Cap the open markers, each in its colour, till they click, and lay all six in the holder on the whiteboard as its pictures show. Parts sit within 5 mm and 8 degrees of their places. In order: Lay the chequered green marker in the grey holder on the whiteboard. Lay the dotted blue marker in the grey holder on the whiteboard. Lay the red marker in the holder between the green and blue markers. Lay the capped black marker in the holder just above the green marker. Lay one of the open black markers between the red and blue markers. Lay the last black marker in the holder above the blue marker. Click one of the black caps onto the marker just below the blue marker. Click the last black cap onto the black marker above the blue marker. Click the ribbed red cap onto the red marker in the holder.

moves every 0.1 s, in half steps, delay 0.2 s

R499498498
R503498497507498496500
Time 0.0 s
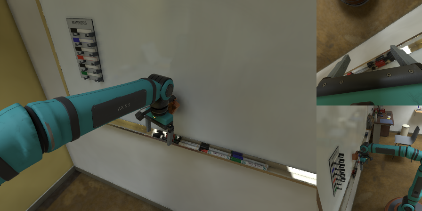C531 R501614372500600500427500568110

R512500493519494491500
R524500488536490484500
R536502484550484477500
R545502482561480470500
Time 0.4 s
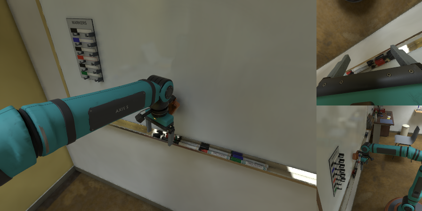C531 R502614372502600504426499567110

R549504481565478465500
R554504478559474461500
R559504476552468457500
R565502471539462453460
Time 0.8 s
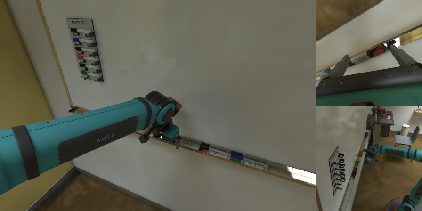C531 R510615369517589541417490555110

R569500470523458449460
R572496469509454446460
R571496471495450446460
R572496469487448446469
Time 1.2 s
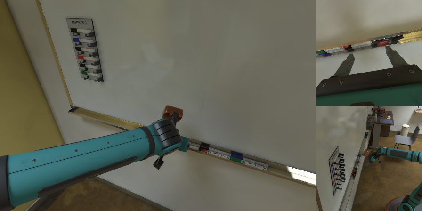C531 R521616365527572564406506532074

R569494470482448447500
R569494470480448446500
R569494470480448446500
R571496471478448448500
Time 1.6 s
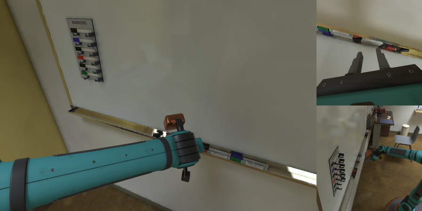C531 R534615359528568568407538501036

R572498475475448449500
R578502483470448454500
R587510494461450462500
R596518507452452473500
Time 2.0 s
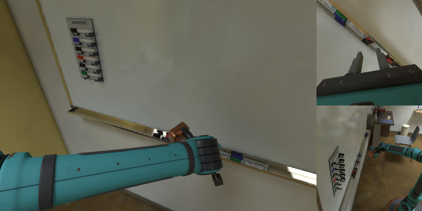C531 R546615355528568567429562467036

R600526521444456484500
R597530531441462495500
R586530534445472503500
R570526533452480507500
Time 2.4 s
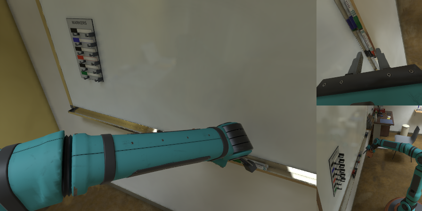C531 R563619356521583552454556431036

R549518525465486506500
R530510517476492503500
hold
R503498503496498501500
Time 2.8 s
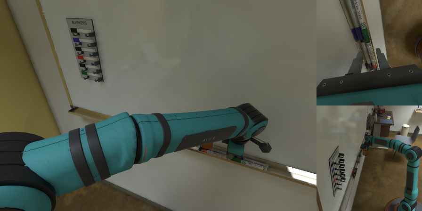C531 R576624361512595530462532413036

hold
hold
hold
hold
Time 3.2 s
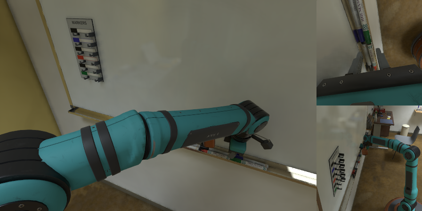C531 R577624362511596527463529412036

hold
R494496500
hold
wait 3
R499500498503498505500
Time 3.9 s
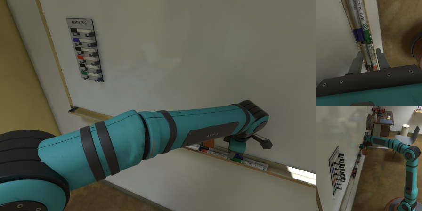C531 R577624362511596527463529412036

R497506497505496512500
R497514495508494521500
R497520495511492528500
R498524493514490531500
R495526494515488534500
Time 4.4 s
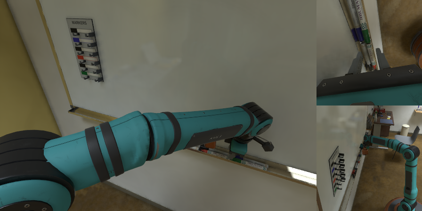C531 R577625362505595529463529412036

R495524494513488533500
R495520494512490531500
R497516495510492524500
R495514494509494519500
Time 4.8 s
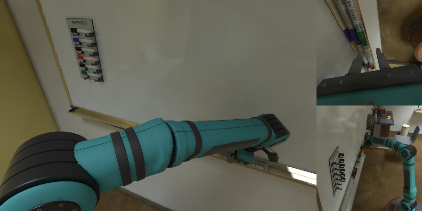C531 R576630361484591537463529412036

R496516499
R498518499
R508516494
R524510488
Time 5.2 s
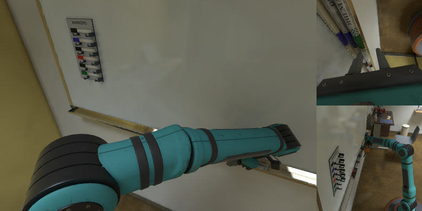C531 R576633360471586541463530412036

R550504479496502493500
R571506471494504486500
R587506465491506481500
R590504464490508478500
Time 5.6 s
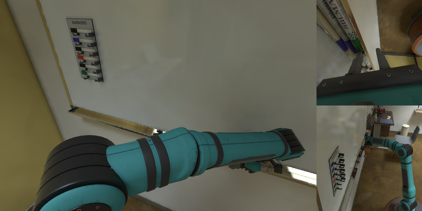C531 R580635358471586541463530412036

R569492470490508476500
R545478482490508476500
R546468486489508474500
R565470484489510472500
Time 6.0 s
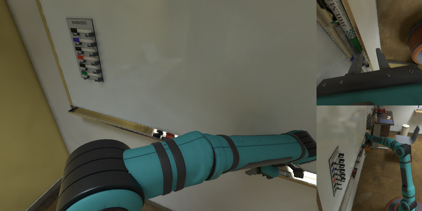C531 R594637353482591538463529412036

R587478480489510472500
R592482479491508474500
R578484481492506479500
R556488485494506484500
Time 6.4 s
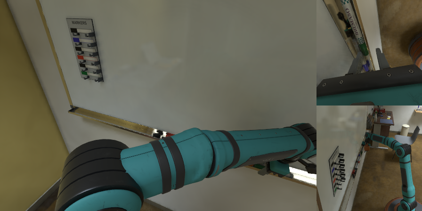C531 R606632349500595532463529412036

R529490492496504491500
hold
R502498499499500498500
R498498499
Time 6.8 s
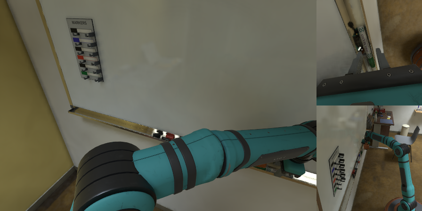C531 R618630346510596528463529412036

hold
R498498501500500500506
R499506504
R502518509
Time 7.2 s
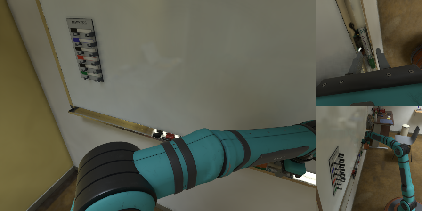C531 R618630346511596527463529412036

R500534508
R500542506
R497536503
R498522501
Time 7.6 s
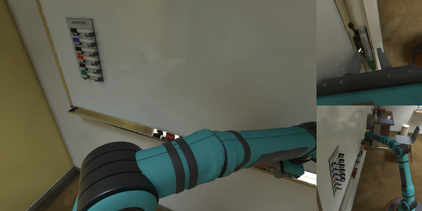C531 R619634347511596527463529412042

R496510501
hold
hold
R498496499500500500477
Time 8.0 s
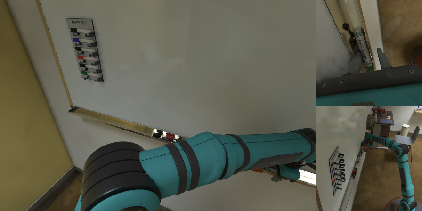C531 R619639348511596527463529412042

hold
hold
hold
hold
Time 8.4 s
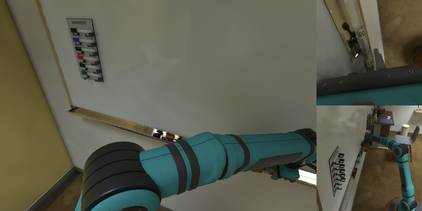C531 R619639348511596527463529412022

hold
R495480494500500500479
R495462494
R494440492
R486418490501500498500
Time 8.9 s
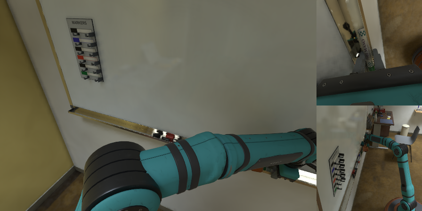C531 R619639348511596527463529412021

R456410495512500493500
R423432507522500490500
R395450515529502488500
R382450519531502486500
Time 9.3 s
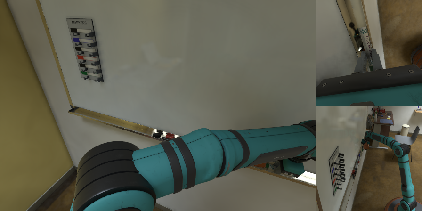C531 R617629347512595528463531412015

R375450522529500488500
R374450524528500489500
R373452527526500491500
R373454527524500490500
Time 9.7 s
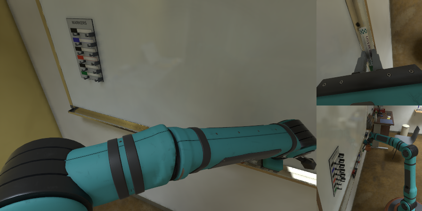C531 R597621350520587544466549419015

R373456529519500491500
R374456532519500491500
R373458534517500492500
R373458536516500494500
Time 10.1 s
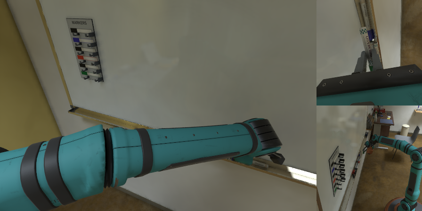C531 R575613355525579556469562427015

R372460538514500496500
R374460538512498495500
R376462541509498496500
R376462541507500496500
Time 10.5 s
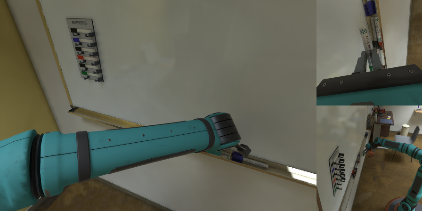C531 R553606362529572563472570434015

R375464542507500498500
R375464542505500497500
R377464543
R376466545502500499500
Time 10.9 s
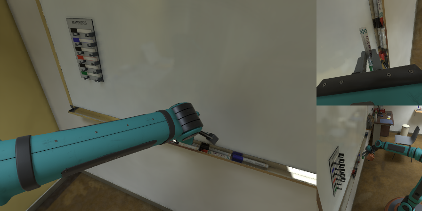C531 R532600370531568567473573438015

R378468547
R378468547
R378466547
R377466549
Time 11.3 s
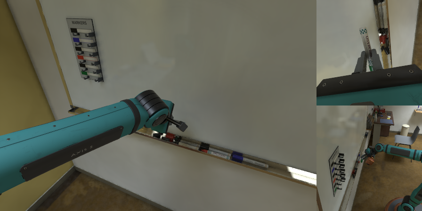C531 R510594378532566567474575439015

R378466552
R378468552
R380470554501500498500
R378470554
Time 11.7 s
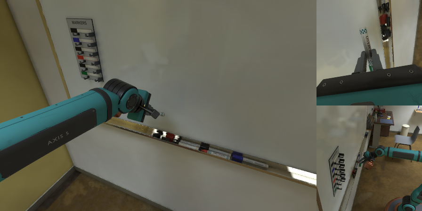C531 R489589387532566568474575439015

R380468554
R379468556502498501500
R381468557
R381468559502500499500
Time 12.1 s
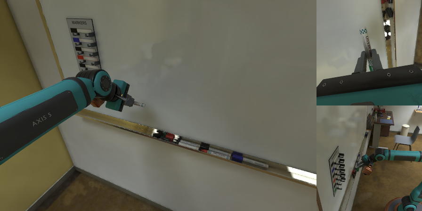C531 R468584397533566567474575439015

R383470559502500499500
R381470563
R383470564502500499500
R383470564502500499500
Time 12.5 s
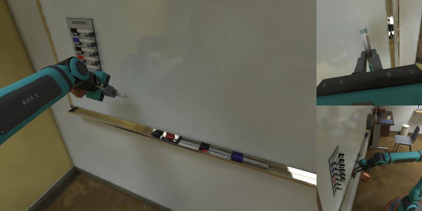C531 R447578408534565568475576440015

R386468562504500499500
R390470562504500499500
R401472559504500499500
R416478550
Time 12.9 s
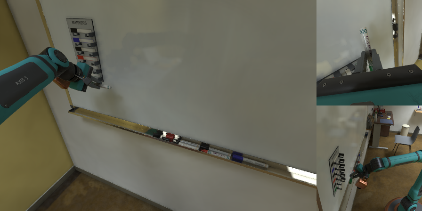C531 R427573419535564569475577441015

R437482538502500499500
R455486526502498499500
R475490514
hold
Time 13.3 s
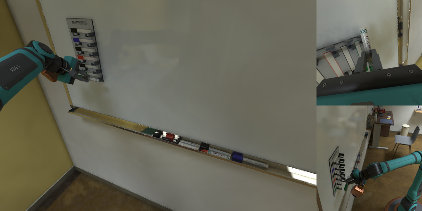C531 R412570429535563570475578442015

R499496498
hold
hold
hold
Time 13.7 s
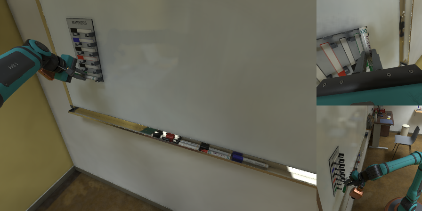C531 R408569431535562570476579443015

hold
R502498494
R504498495
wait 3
R500498513501504498500
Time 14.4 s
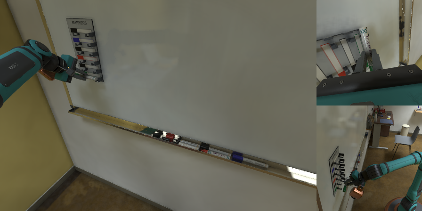C531 R409569431535562570476579443015

R504498528499506496500
R504502543498510493500
R506502543498508493500
R502512530499506496500
R502518513
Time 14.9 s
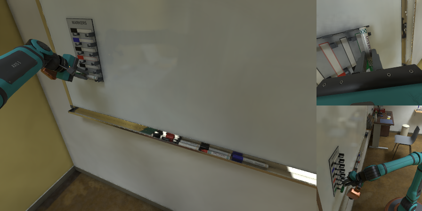C531 R409569435538562569476579443015

R500516500
R501506496
hold
hold
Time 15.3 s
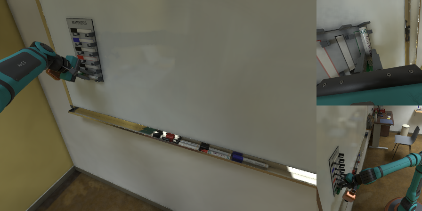C531 R410572440542561567476579443015

hold
R499498496500500500510
R499498496500500500508
hold
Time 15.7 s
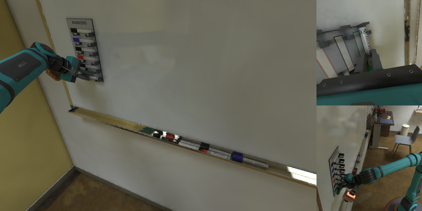C531 R410572440541561567476579443016

hold
R499494496
R494482479
R491468460
R508468436
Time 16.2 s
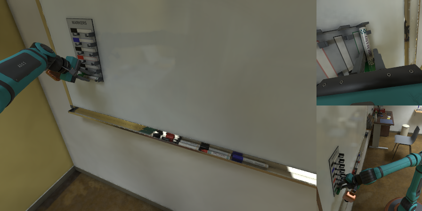C531 R410572439541561567476579443023

R536480421499498502500
R570502416497498503500
R595518417495498503500
R610530424495498503500
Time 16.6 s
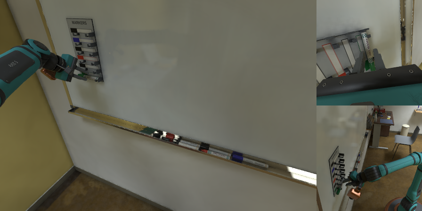C531 R411568431541561567476579443023

R613534427
R615532428497500503500
R616532430497500503500
R620530433
